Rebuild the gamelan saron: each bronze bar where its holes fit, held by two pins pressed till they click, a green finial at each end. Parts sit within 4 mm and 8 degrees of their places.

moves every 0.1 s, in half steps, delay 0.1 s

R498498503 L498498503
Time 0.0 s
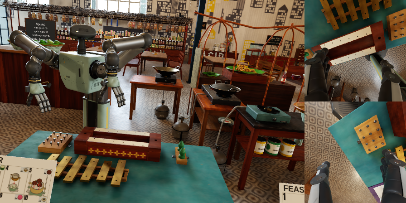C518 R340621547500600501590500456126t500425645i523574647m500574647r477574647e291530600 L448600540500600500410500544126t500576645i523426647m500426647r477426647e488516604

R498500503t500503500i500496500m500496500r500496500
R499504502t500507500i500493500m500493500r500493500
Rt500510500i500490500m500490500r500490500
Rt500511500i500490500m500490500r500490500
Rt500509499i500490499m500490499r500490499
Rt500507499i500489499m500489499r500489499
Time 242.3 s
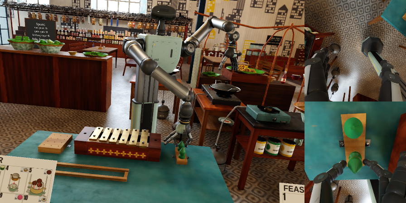C518 R558665548500600500400500499039t500470645i523603629m500526647r477602629e498549562 L646555657500600500410500457126t500576645i523426647m500426647r477426647e621471728

Rt500505500m500494500
Rt500505500m500494500
Rt500506498i500499501m500490496
Rt500518494i500495504m500472488r500495504
Rt500529487i500494505m500459476r500494505
Rt500531486i500494505m500457474r500494505
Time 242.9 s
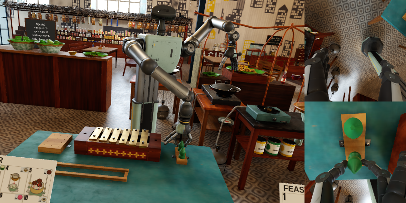C518 R558665548500600500400500499030t500473645i523601630m500521647r477601630e498549562 L646555657500600500410500457126t500576645i523426647m500426647r477426647e621471728

Rt500532486i500494505m500456474r500494505
Rt500531486i500494505r500494505
Ri500493505r500493505
Ri500493504r500493504
R498494502
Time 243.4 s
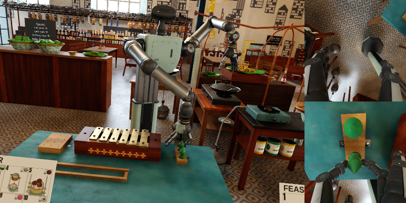C518 R558665548500600500400500499029t500475644i523593637m500521646r477592638e499550562 L646555657500600500410500457126t500576645i523426647m500426647r477426647e621471728

R498478502i500495503r500494503
R496462502i500493504r500493504
R486452501
R472448500r500494503
R444444497e446454474
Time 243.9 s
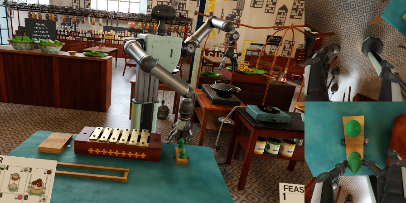C518 R557658548500600500400500499029t500475644i523583643m500521646r477582643e496545559 L646555657500600500410500457126t500576645i523426647m500426647r477426647e621471728

R422440496i500498501
R410442495
R406450494
R404454494
R404460494
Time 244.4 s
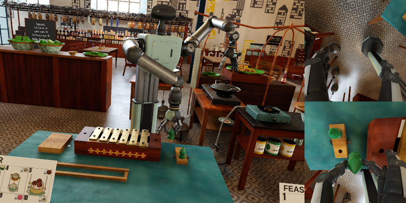C518 R537643547501600500400501499029t500475644i523580644m500521646r477579645e474533552 L646555657500600500410500457126t500576645i523426647m500426647r477426647e621471728

R416476495
R434494497
R462512499500500502500
R486520499
R498516500
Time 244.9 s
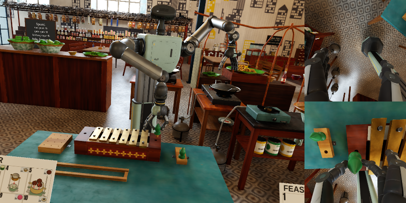C518 R518638545500600500400500499029t500475644i523580645m500521646r477579645e455529551 L646555657500600500410500457126t500576645i523426647m500426647r477426647e621471728

hold
R498498504
hold
hold
hold
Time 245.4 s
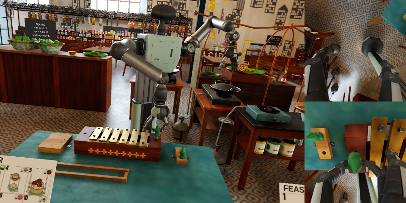C518 R518641545500600500400500499029t500475644i523580645m500521646r477579645e456530551 L646555657500600500410500457126t500576645i523426647m500426647r477426647e621471728

hold
hold
R498504500
R496508498
R494510498
R496508500
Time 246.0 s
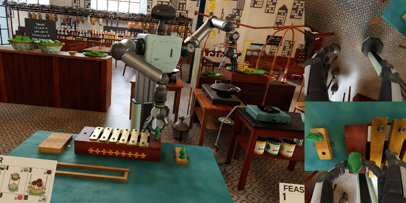C518 R518642545500600500400500499029t500475644i523580645m500521646r477579645e456530551 L646555657500600500410500457126t500576645i523426647m500426647r477426647e621471728

R498510500
R498510500
R498506502
hold
hold
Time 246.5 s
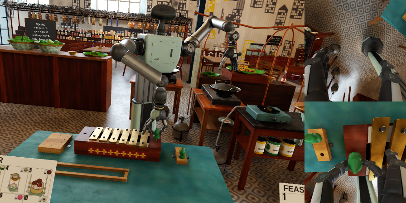C518 R518644545500600500400500499029t500475644i523580645m500521646r477579645e456532551 L646555657500600500410500457126t500576645i523426647m500426647r477426647e621471728

R498508502
R498516502
R498520500
R498516500t500523491i500499500m500465483r500499500
R498510502t500508498m500487496
